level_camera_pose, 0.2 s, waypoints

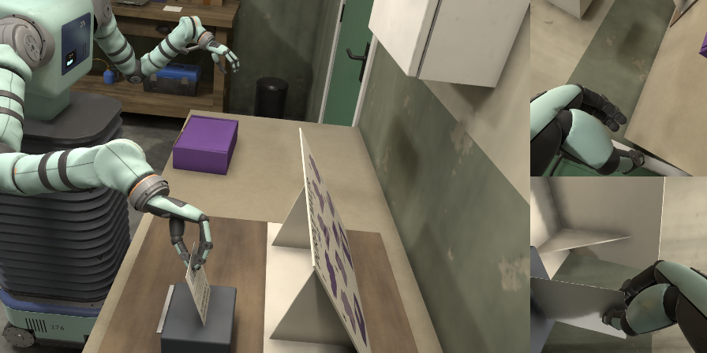R -63 472 490, 23 72 -66, 94 -33 -4, 0, tips 13 35 104, 19 42 105, 4 43 105. L -75 487 1475, 48 87 -3, -73 42 54, 35, tips 13 -15 105, 17 -63 105, 4 -64 106. Base. Camera 657, 5 53 85, 99 -10 0
R484618372523572434594467496000t500500500i500500500m500500500 L481622619548587497427542554035t500500500i500500500m500500500 B500500500

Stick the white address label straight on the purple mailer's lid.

R487611372523572434594467496000t502518492i498489495m500494497 Lt500500499
